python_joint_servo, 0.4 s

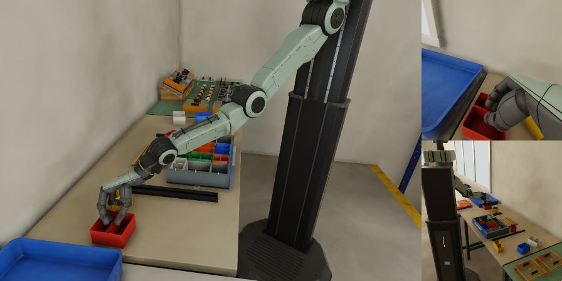R joints 21 43 34 -19 -34 62, 822 -298 64, 38 15 -91, 44 -90 3, 12, tips 19 41 149, 30 71 150, 9 72 150, -13 48 80. Torso joints 752. Base. Camera 1176 304 653, -74 -52 -43, -59 81 4
arm.servo_j([0.375, 0.753, 0.588, -0.330, -0.600, 1.075])
arm.gripper.move(0.012)
arm.move_thumb(0.019, 0.041, 0.149)
arm.move_index(0.030, 0.071, 0.150)
arm.move_middle(0.009, 0.072, 0.150)
arm.move_ring(-0.013, 0.048, 0.080)
torso.move(0.752)
base.move(0.000, 0.000, 0.000)

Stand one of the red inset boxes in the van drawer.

arm.servo_j([0.374, 0.780, 0.499, -0.367, -0.542, 1.119])
